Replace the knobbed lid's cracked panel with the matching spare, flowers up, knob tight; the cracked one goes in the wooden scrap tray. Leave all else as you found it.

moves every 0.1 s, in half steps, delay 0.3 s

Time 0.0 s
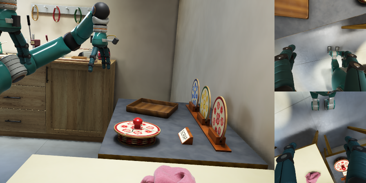C512 R408519446500600500533500594126t500425646i512574647m488574647e380488383 L462529537501600500468501405126t500575645i512426647m488426647e421506589

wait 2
R500502500 L500502500e496494503
Le496488503
Re499490496 Le495486505
Re499488494 Le495484505
Re497484494 Le493480507
R500502500e497480494 L500502500e493478507
Re497478494 L500502500e491474509
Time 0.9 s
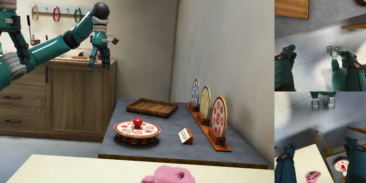C512 R408519446500600500533500594126t500425646i512574647m488574647e380487383 L462529537501600500468501405126t500575645i512426647m488426647e420504590

Re497476492 Le491470509
Re497476492 Le491468509
Re497474494 Le491468507
Re497476494 L500502502e493470507
Re499476494 Le493470507
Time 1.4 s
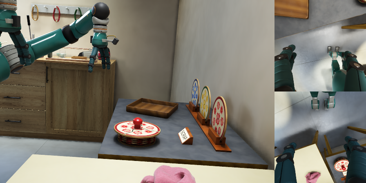C512 R408519446500600500533500594126t500425646i512574647m488574647e379481381 L462529537501600500468501405126t500575645i512426647m488426647e418497592

Re497474494 Le493466507
Re497472496 Le491462505
Re497472496 L498500500e492462503
Re496472498 Le494462503
R500500500e496470498 Le494462501
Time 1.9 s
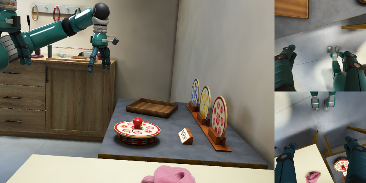C512 R408519446500600499533500594126t500425646i512574647m488574647e378474380 L462529537501600500468501405126t500575645i512426647m488426647e416488593

Re496474498 Le496466501
R500500500e496480499 L500498500e496474499
Re496486499 Le496480499
R500496500
Re498492500 Le498490502
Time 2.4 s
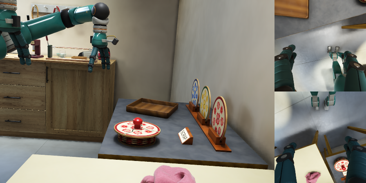C512 R408519446500600499533500594126t500425646i512574647m488574647e377466379 L462529537500600500468500405126t500575645i512426647m488426647e414478594

hold
hold
R498502500
hold
hold
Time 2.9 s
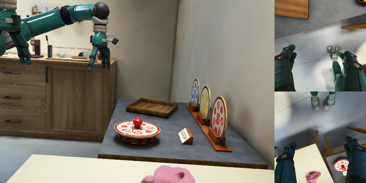C512 R408519446500600500533500594126t500425646i512574647m488574647e377463379 L462529537501600500468500405126t500575645i512426647m488426647e413474594

B502500501
B509501506
B521501513
B534502520
B545503527
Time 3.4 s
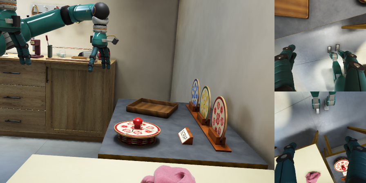C512 R408519446500600500533500595126t500425646i512574647m488574647e377464379 L462529537501600500468500405126t500575645i512426647m488426647e413474594

B553504532
B559505535
B562506537
B562506538
B560505537
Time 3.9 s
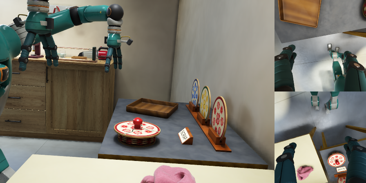C512 R434519449501600500523500597126t500425646i512574647m488574647e406464379 L479529545501600500477501403126t500575645i512426647m488426647e423474596

B555505534
B548504529
R497498501 B539503524
B528502517
B516501510
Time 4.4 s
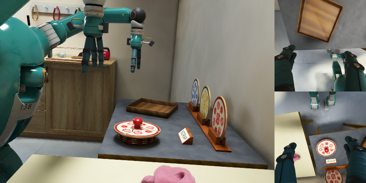C512 R472519458500600500510500600126t500425646i512574647m488574647e453464385 L503529559500600500491500400126t500575645i512426647m488426647e440474602

hold
hold
hold
hold
hold
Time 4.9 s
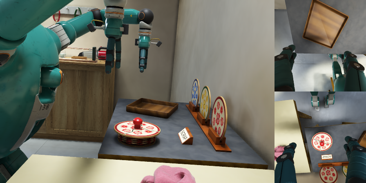C512 R483519462500600500505500600126t500425646i512574647m488574647e472464389 L510529565500600500495500400126t500575645i512426647m488426647e447474606

hold
hold
E499500
E485499
E458496
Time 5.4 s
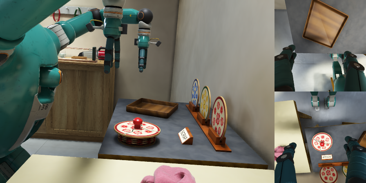C512 R483519462500600500505500600126t500425646i512574647m488574647e472464389 L509529564500600500495500400126t500575645i512426647m488426647e447474605

E428493
E408491
E410491
E433494
hold
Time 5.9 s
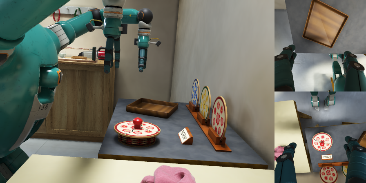C512 R483519462500600500505500600126t500425646i512574647m488574647e472464389 L510529564500600500495500400126t500575645i512426647m488426647e447474605

hold
hold
hold
hold
hold
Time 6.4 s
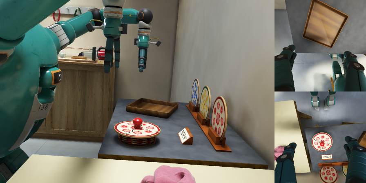C512 R483519462500600500505500600126t500425646i512574647m488574647e472463389 L510529564500600500495500400126t500575645i512426647m488426647e447474605

hold
Lt500502499i500498499m500498499
Lt500510494i500490495m500490495
Lt500519488i500480489m500480489
Lt500523483i500476484m500476484
Lt500518485i500481486m500481486
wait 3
